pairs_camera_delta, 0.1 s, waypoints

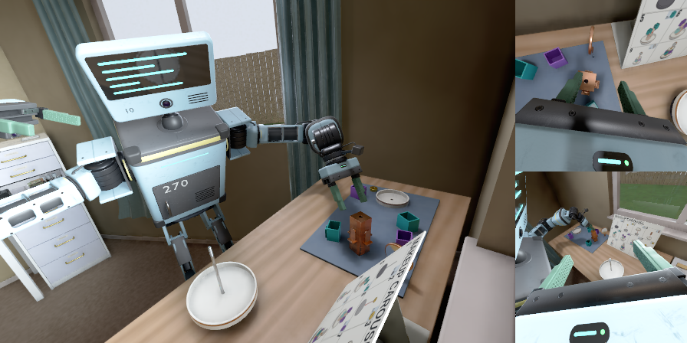R -419 -97 470, 98 18 9, 2 34 -94, 110. L 276 89 672, 32 94 -15, -92 27 -28, 65. Base. Camera 589, -14 -90 -40

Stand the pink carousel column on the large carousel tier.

R: position x=+0 y=+0 z=+0 | L: position x=+31 y=+10 z=+10 rotation rx=-0.6 ry=-1.5 rz=-1.2 | base forward=+0 left=+0 turn_left=+0.0
